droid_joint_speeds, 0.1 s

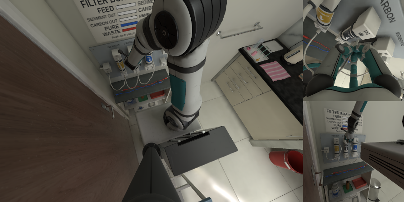R joints -23 13 134 72 -24 47, 581 111 402, 71 -13 -70, -22 -97 -5, 7, tips 0 -11 146, 10 -3 145, 6 9 145, -7 11 146, -12 -6 146. Torso joints 893. Base. Camera -5 170 1013, 34 -12 -93, -31 -95 0

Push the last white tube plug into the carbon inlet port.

[0.16, -0.06, -0.14, 0.08, 0.34, -0.44, 1.00, 0.000, 0.000, 0.000, 0.000, 0.000, 0.000, 0.000, 0.000, 0.000, 0.000, 0.000, 0.000, 0.000, 0.000, 0.000, 0.000, 0.000, 0.000, 0.00]
